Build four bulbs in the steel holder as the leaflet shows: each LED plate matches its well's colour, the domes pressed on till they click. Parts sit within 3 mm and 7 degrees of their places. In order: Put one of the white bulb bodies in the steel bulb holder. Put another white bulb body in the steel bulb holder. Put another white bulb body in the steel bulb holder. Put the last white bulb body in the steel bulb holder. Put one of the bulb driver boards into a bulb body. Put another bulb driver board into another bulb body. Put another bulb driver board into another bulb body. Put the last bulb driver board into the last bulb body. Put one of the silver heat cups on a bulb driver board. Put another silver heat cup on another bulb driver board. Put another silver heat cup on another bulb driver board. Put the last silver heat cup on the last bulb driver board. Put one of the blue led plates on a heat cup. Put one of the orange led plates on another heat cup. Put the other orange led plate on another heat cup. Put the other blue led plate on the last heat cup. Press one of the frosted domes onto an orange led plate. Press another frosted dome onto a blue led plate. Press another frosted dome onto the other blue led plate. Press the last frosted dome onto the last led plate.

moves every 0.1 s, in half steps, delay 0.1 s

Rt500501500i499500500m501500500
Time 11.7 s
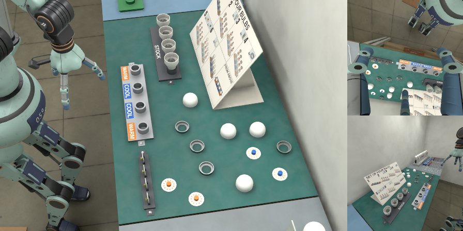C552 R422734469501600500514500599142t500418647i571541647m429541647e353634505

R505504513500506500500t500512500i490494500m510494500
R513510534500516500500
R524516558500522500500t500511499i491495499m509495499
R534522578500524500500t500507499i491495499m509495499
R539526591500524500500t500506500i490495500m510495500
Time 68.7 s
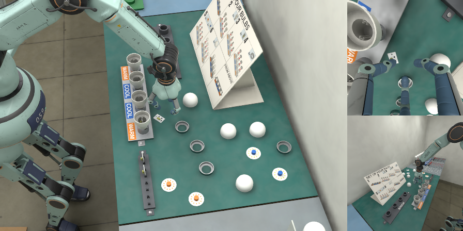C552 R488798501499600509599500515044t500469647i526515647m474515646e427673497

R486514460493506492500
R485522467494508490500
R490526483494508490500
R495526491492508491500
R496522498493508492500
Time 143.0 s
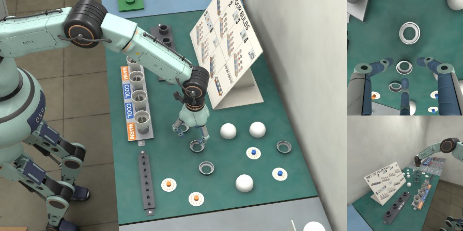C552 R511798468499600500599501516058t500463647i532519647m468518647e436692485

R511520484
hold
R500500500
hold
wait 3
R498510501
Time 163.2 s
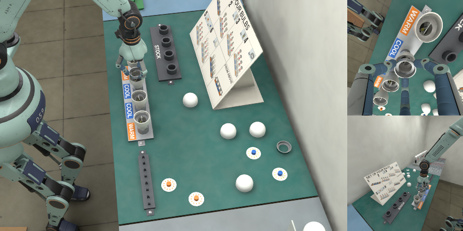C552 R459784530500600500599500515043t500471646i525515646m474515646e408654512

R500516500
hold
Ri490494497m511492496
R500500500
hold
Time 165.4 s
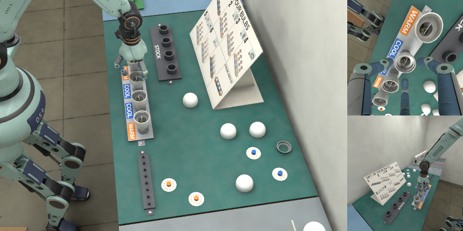C552 R459784530500600500599500515058t500463646i532519647m467518647e408654512

R504468500e504466502
R506458499e509452504
R505462497e513452506
R497478499e512464505
R492494502e507484505
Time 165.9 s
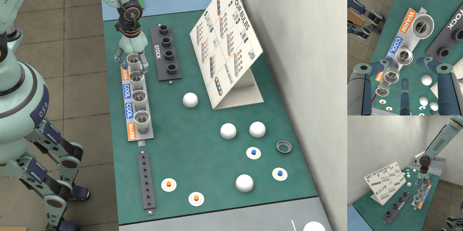C552 R461775530501600500599499515058t500463646i532519647m467518647e409645513

R491504501
hold
R498496501500500500500
R503498501
hold
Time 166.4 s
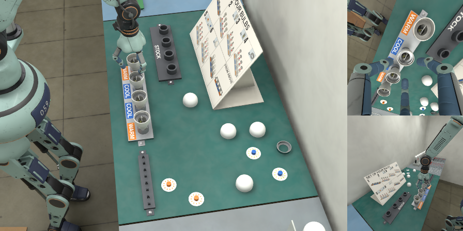C552 R459775530500600500599500515058t500463646i532519647m467518647e410643514

B505497504
B513491510
B523485518
B532479525
B540474531
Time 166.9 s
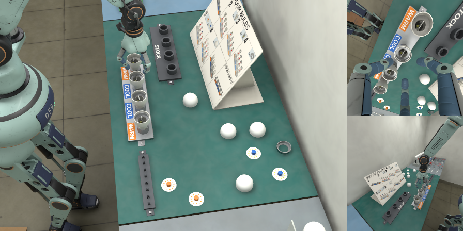C552 R464775529500600500598500519058t500463646i532519647m467518647e414643511

B546471535
B550469538
R503500498 B550469539
B550469539
B548470537
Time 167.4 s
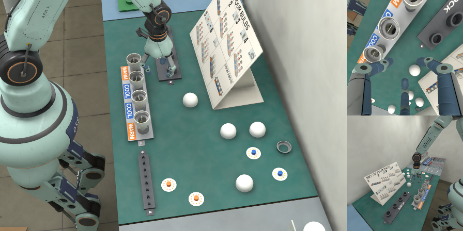C552 R484775524500600500594500533058t500463646i532519647m467518647e435643500

B542473533
B535478528
B527483521
B518489514
B507495506
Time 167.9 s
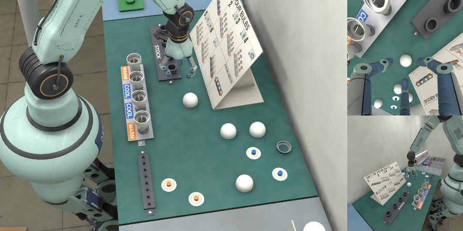C552 R499775522500600500590500543058t500463646i532519647m467518647e455643493

hold
hold
hold
hold
hold
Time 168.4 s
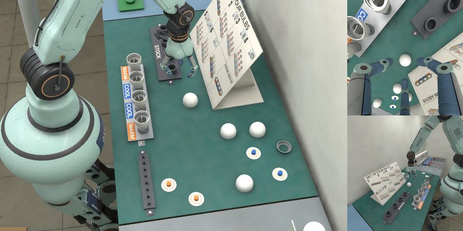C552 R499775523500600500590500543058t500463646i532519647m467518647e456643493

hold
hold
R513504479500504500500
R532508456501506497500
R550512436501508497500
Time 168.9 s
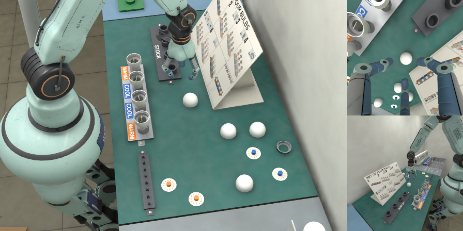C552 R502776519500600500591500542059t500463646i532519647m467518647e457643492

R564516423501508497500
R574520420499508498500
R577520422499508498500
R580520427501508497500
R583520428500508496500
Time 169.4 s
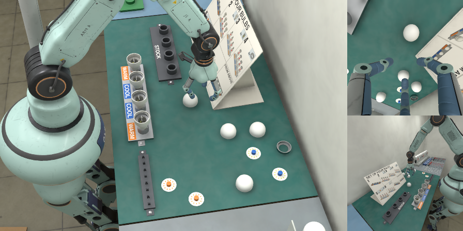C552 R521780499502600501594498535059t500463646i532519647m467518647e468648483

R587522431498508497500
R588522437498508497500
R591524442500508496500
R595524444500508496500
R595526449501510497500
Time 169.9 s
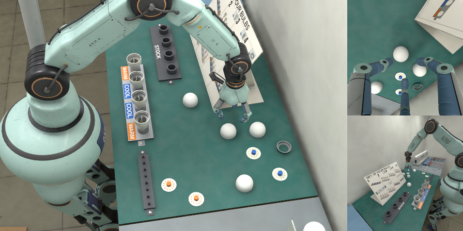C552 R545786481504600501596496527059t500463646i532519647m467518647e481660474

R597526452501510497500
R599528459500508496500
R602530461500508496500
R604534467498508497500
R598538473498508497500
